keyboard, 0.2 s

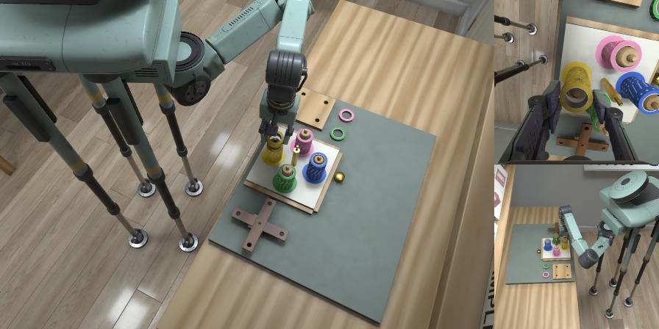R 74 816 531, 0 100 0, 96 0 -28, 43. Base. Camera 1819, 0 88 48, 100 0 0

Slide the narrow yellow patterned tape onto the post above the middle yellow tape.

> f1 x4
